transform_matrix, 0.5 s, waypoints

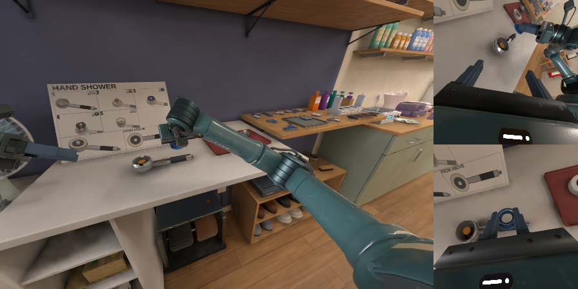R 607 -59 85, 78 6 -63, 8 -100 0, 31. L 546 213 112, 18 -86 -48, -78 -42 47, 92. Base. Head -20 26. Camera 115 -31 304, 84 -31 -45, -34 -94 0
right matrix: 0.626 0.080 0.776 0.607 0.052 -0.997 0.061 -0.059 0.778 0.002 -0.628 0.085; gripper: 0.031
left matrix: 0.606 -0.775 0.178 0.546 -0.289 -0.423 -0.859 0.213 0.741 0.470 -0.480 0.112; gripper: 0.092
base: 0.000 0.000 0.000
head: -0.349 0.462

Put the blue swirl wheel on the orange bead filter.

right matrix: 0.606 0.256 0.753 0.598 0.158 -0.967 0.202 0.046 0.780 -0.004 -0.626 0.075; gripper: 0.025
left matrix: 0.605 -0.775 0.182 0.546 -0.286 -0.425 -0.859 0.213 0.743 0.468 -0.479 0.112
head: -0.348 0.463
